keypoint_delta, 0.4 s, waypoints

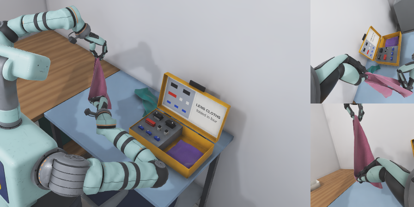R -226 925 1071, -73 38 57, 49 -29 82, 0, tips 11 40 104, 19 41 105, 4 39 105. L -189 738 1130, 0 100 0, -97 0 -25, 0, tips 12 -35 103, 19 -44 105, 4 -43 103. Base. Camera 1910, 4 65 76, 100 -6 0

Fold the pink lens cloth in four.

R501493497504508499504508499t504520491i497485493m500493496 L493502504502501495502501496t502485493i498511495m501503498 B500500500
